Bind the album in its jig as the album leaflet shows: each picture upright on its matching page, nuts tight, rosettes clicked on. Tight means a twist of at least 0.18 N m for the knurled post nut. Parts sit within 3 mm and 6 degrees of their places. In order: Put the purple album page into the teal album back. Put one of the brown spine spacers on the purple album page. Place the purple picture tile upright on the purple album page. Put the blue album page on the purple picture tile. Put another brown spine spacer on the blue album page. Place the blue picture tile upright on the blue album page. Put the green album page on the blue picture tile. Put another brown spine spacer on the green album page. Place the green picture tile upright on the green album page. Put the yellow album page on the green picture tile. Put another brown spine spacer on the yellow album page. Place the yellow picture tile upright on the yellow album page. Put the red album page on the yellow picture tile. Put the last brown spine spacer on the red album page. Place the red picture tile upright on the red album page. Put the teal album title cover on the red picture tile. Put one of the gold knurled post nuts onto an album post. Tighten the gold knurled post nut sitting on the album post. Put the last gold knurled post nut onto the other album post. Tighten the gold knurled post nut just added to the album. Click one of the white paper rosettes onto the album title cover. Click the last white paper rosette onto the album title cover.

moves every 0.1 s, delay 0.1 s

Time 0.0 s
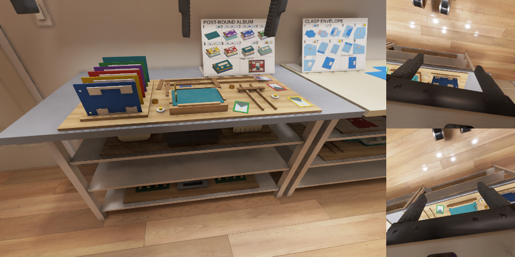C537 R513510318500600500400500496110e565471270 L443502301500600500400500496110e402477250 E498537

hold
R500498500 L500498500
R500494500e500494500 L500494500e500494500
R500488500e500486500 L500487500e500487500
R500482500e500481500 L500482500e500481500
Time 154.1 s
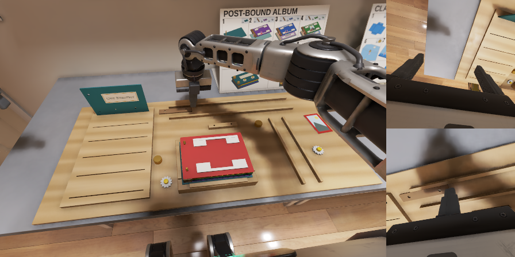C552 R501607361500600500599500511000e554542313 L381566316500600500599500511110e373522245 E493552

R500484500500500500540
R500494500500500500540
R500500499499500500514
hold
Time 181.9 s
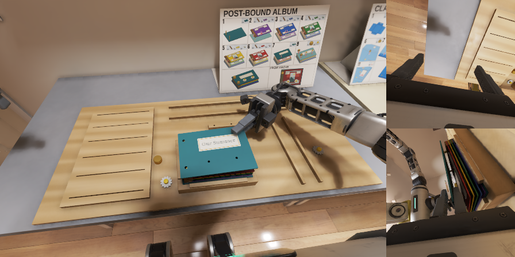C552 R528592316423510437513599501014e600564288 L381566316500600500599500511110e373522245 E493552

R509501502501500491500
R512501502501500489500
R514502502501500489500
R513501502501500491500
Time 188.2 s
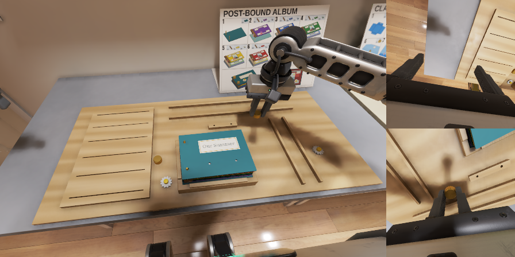C552 R550596339500600500400500505023e606546292 L381566316500600500599500511110e373522245 E493552

R450468480500472500500
R444480477499469500500
R441491475499467500500e462493525
R439498475500466500500e459488524
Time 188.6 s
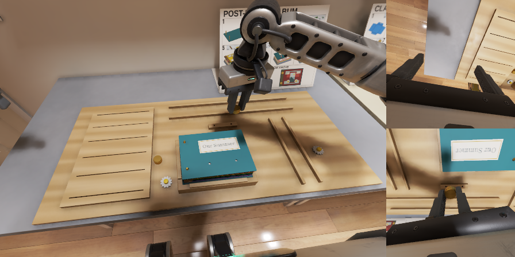C552 R527583330500600500408500462023e594543302 L381566316500600500599500511110e373522245 E493552

R440504475500466501500e454492521
R442508476500467501500e452502516
R449512479500472501500
R457514482500477501500
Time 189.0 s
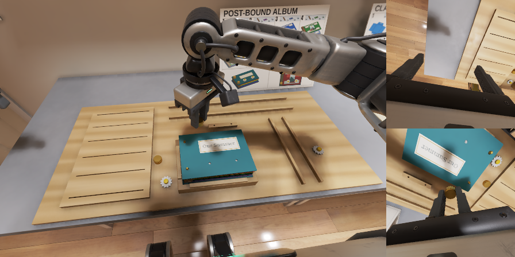C552 R505585321500600500433500426023e575540311 L381566316500600500599500511110e373522245 E493552

R472517488500484501500
R485517493500491500500
R494511498
R498504500
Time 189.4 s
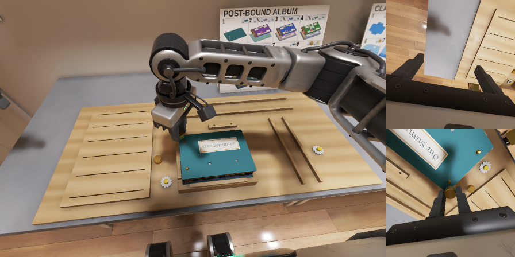C552 R491592315500600500455500411023e563544313 L381566316500600500599500511110e373522245 E493552

R500501500500500501500
hold
hold
hold
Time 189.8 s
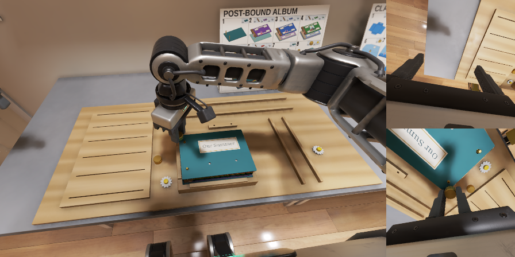C552 R491593315500600500455500411023e563544313 L381566316500600500599500511110e373522245 E493552

R507502497500500499500
R513504494
R511506495
R504507498500504500500
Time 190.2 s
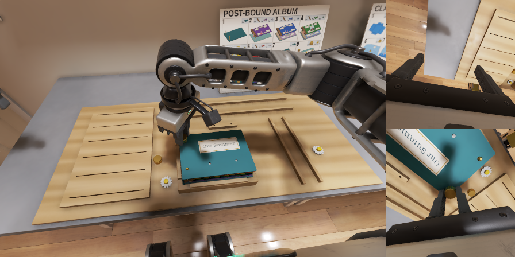C552 R494594314500600500455500411023e565545312 L381566316500600500599500511110e373522245 E493552

R501505500500525499500
R500501500500547500500
R500500500501557500500
R500500500501559500500
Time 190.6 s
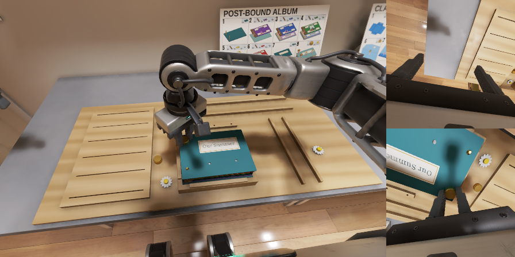C552 R495596313500600500419500441023e566547311 L381566316500600500599500511110e373522245 E493552

R500500500501560500500
R500500500501560500500
R500500500501559500500e500501500
R500500500501559500500
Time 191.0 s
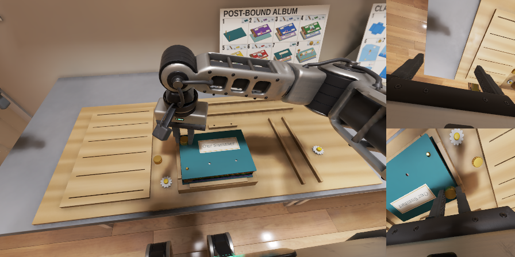C552 R495596313501600500403501526023e566550311 L381566316500600500599500511110e373522245 E493552

R500500500501560500500
R500500500501560500500e500500500
R500500500501559500500e501495501
R500500500501559501500
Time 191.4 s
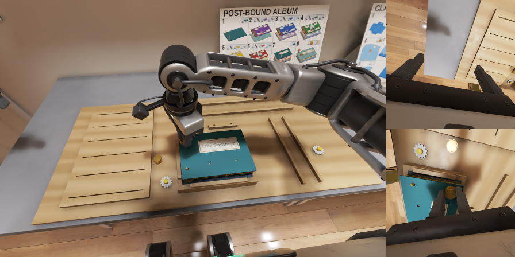C552 R495596313501600500459500591023e566551311 L381566316500600500599500511110e373522245 E493552

R500500500501560501500
R500500500501560500500e500497501
R500500500501560500500
R500500501501560500500
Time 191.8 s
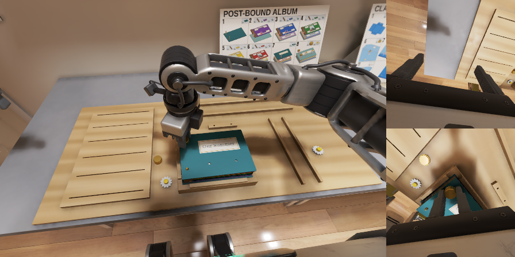C552 R495596313501600500545500589023e566551310 L381566316500600500599500511110e373522245 E493552

R500500501501559500500e500497501
R500500501501559500500
R500500501501560500500
R500500501501560500500e500498501
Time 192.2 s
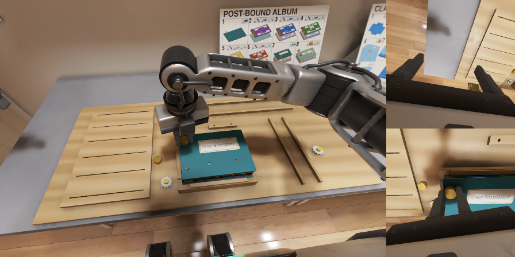C552 R495596313500600500598500521023e566551311 L381566316500600500599500511110e373522245 E493552

R500500501501560500500e500494502
R500500501501560500500
R500500501501560500500
R500500501501555500500
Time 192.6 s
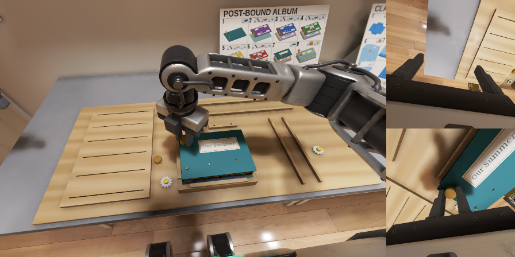C552 R495596313500600500577500436023e566551310 L381566316500600500599500511110e373522245 E493552

R500500500501535500500
hold
hold
R500500500500500500500
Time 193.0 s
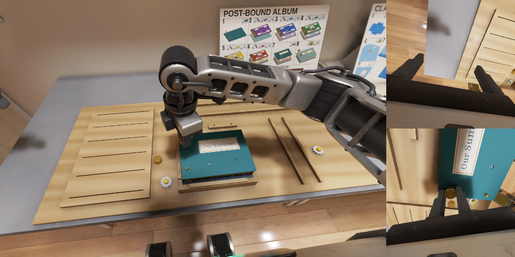C552 R495596313501600500544500410023e565554310 L381566316500600500599500511110e373522245 E493552

hold
hold
R500500500500500500511
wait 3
R500500500500496500500
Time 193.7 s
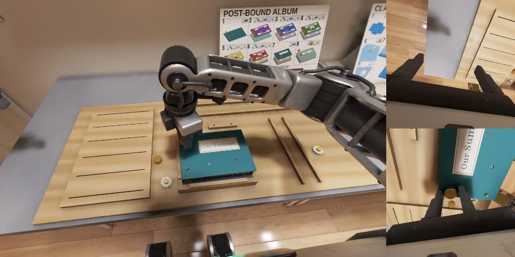C552 R495596313501600500544500410034e565554310 L381566316500600500599500511110e373522245 E493552

R500500500500475500500
R500500500499453500500
R500500500499443500500
R500500500500441500500
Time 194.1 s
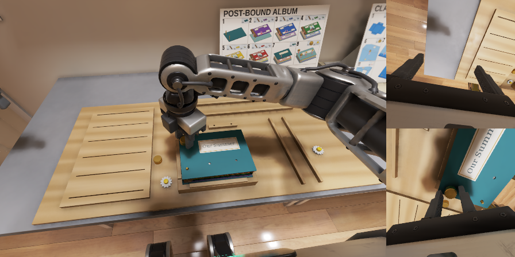C552 R495596313500600500573500432034e566552310 L381566316500600500599500511110e373522245 E493552

R500500501500440500500
R500500500500440500500
R500500500500441500500
R501500500499441500500
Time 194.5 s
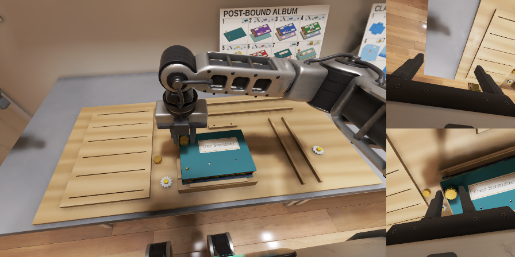C552 R494596313501600500599499514034e566548311 L381566316500600500599500511110e373522245 E493552

R500500500499440500500
R500500500500440500500
R500499500500441500500
R500499500500441500500
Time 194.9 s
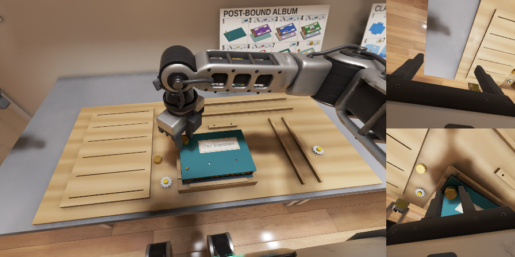C552 R495596313501600500551500586034e566544312 L381566316500600500599500511110e373522245 E493552

R500500500499440500500
R500500500499440500500
R500500500500441500500
R500500500500441500500
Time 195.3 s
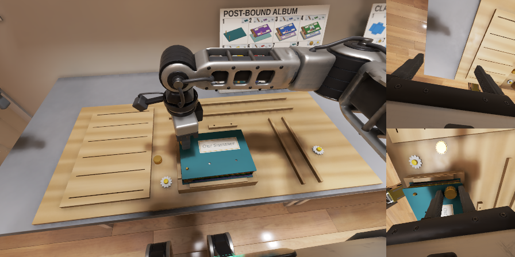C552 R495596313501600500465500594034e566541313 L381566316500600500599500511110e373522245 E493552

R500500500499440500500
R500500500499440500500
R500500500500441500500
R500500500500441500500
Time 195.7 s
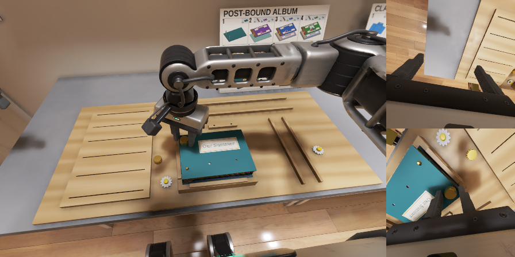C552 R495596313500600500405500532034e567539313 L381566316500600500599500511110e373522245 E493552

R500500500500440500500
R500500500500440500500
R500500500499441499500
R500500500499445499478
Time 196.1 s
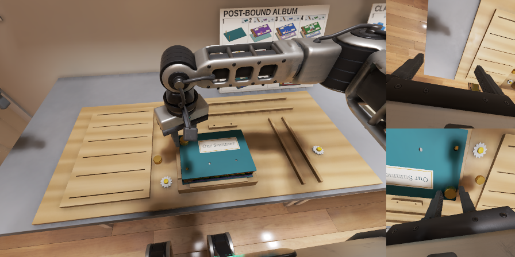C552 R495596313500600500416500446034e567537313 L381566316500600500599500511110e373522245 E493552

R500499500500465500500
hold
R500500500500498500500
R500500500500504500500
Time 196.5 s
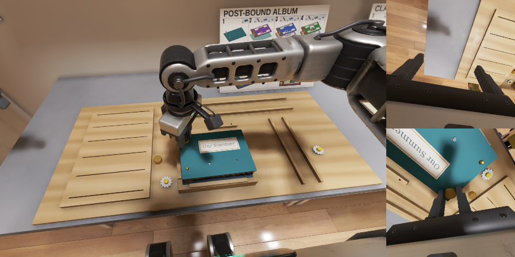C552 R495596313501600500455500411024e566536313 L381566316500600500599500511110e373522245 E493552

R500500500500525500500
R500500500500547500500
R500500500501557500500
R500500500501559500500
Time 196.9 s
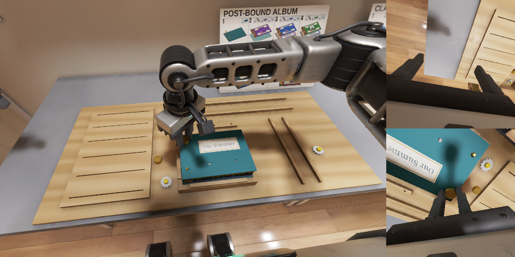C552 R495596313501600500426500432024e566537313 L381566316500600500599500511110e373522245 E493552

R500500500500560500500
R500500500500560500500
R500500500501560500500
R499500500501559500500
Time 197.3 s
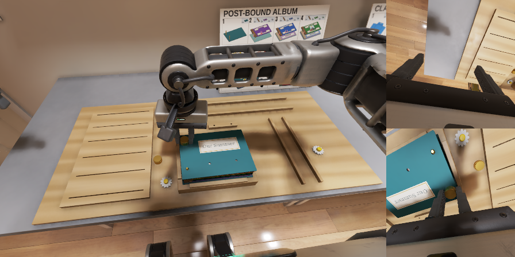C552 R495596313501600500401501515024e566539313 L381566316500600500599500511110e373522245 E493552

R499500500501559500500
R499500500500560501500
R500500500501560501500
R500500500501560500500
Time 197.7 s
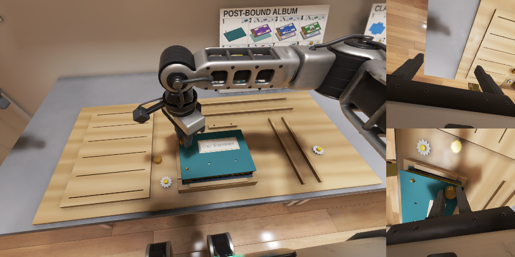C552 R495596313501600500449501586024e566541313 L381566316500600500599500511110e373522245 E493552

R500500500501560500500
R500500500501559500500
R500500501500559500500
R500500501500560500500
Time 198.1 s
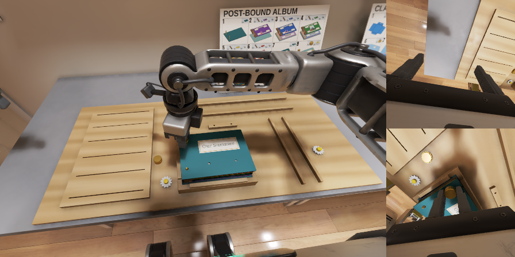C552 R495596313501600500535500594024e566544312 L381566316500600500599500511110e373522245 E493552

R500500501501560500500
R500500501501560500500e501504499
R500500501501560500500
R501500501501560500500
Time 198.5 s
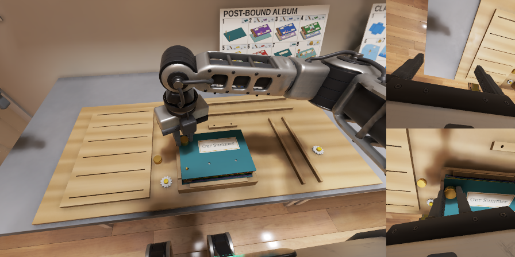C552 R494596313500600500595500531024e566547312 L381566316500600500599500511110e373522245 E493552

R501500501501559500500
R501500501500559499500
R500500501500560500500
R500500501501556500500
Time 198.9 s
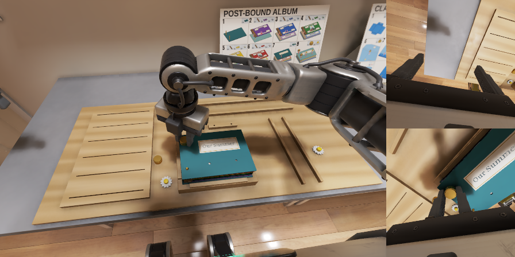C552 R495596313500600500584500446024e566550311 L381566316500600500599500511110e373522245 E493552

R500500501500535500500
R500500500500513500500
hold
hold
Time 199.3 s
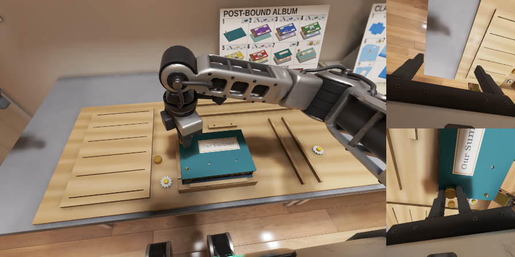C552 R495596313500600500544500410024e565553310 L381566316500600500599500511110e373522245 E493552

R500500501500499500510
hold
R500500500
hold
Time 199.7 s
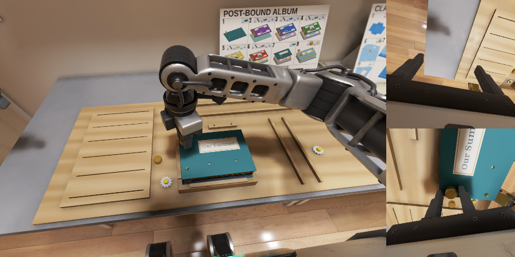C552 R495596313500600500544500410034e565553310 L381566316500600500599500511110e373522245 E493552

R500500500500496500500
R500500500500475500500
R500500500500453500500
R500500500500443500500
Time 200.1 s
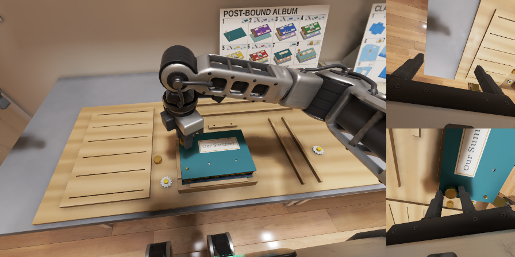C552 R494596313500600500558500418034e566552310 L381566316500600500599500511110e373522245 E493552

R500500500500441500500
R501500500500440500500
R500499500499440500500
R500500500499441499500
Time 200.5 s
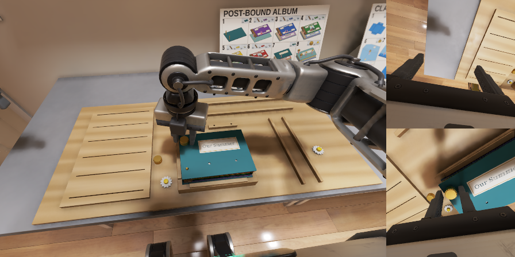C552 R495596313500600500598500480034e566548311 L381566316500600500599500511110e373522245 E493552

R500500500500441500500
R500500499500440500500
R500500500500440500500
R500500500499441500500
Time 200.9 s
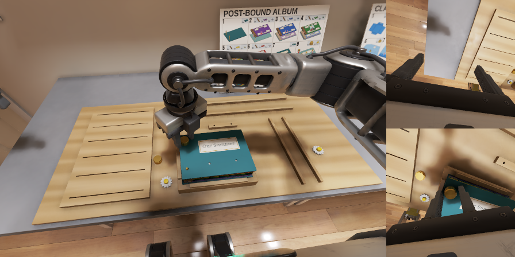C552 R495596313501600500569499572034e566545312 L381566316500600500599500511110e373522245 E493552

R500500500499441500500
R500500500500440500500
R500500500500440500500
R500500500499441500500
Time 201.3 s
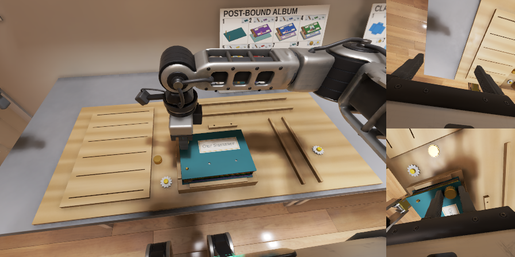C552 R495596313501600500487500599034e566542313 L381566316500600500599500511110e373522245 E493552

R500500500499441500500
R500499500499440500500
R500500500500440500500
R500500500500441500500
